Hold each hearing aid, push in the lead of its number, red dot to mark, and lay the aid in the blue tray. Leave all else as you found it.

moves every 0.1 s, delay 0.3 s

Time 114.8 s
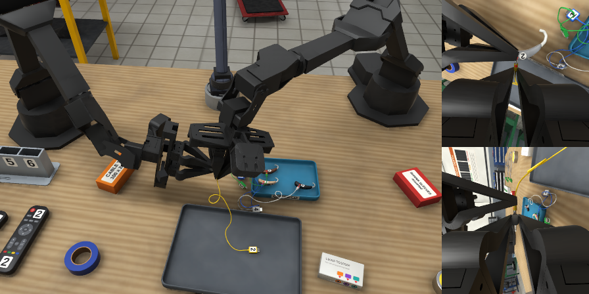C545 R499633371597524498476597492008 L495631362468594485592534518004

L496485501
hold
L495485502
R501487493 L493484505499502503500
R501486491498502497500 L490483510500503504500
R500485487498503497500 L487484516501504504500
R499484483497504496500 L483484521502505504500
R499483479497505496500 L480483526502506504500
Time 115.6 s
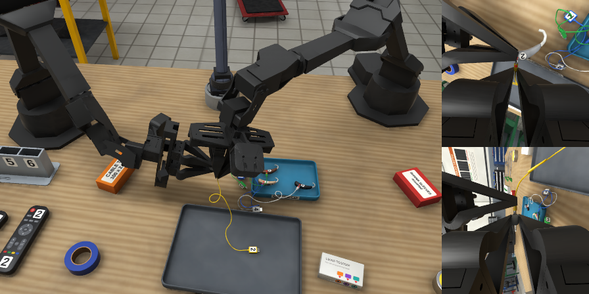C545 R499633372597524498476597492008 L495631363469594486593533518004

R498483476497506496500 L478482531502506505500
R497483474 L476482534502507505500
R496483473498507496500 L475482538
R496483472 L475482538
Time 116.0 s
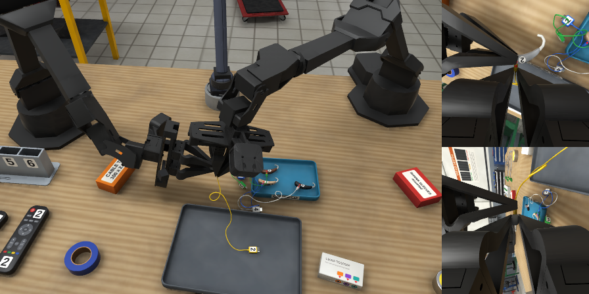C545 R499632372597524498476597492008 L495631364469594489593533517004

hold
R496482473
hold
R496482474 L476482536
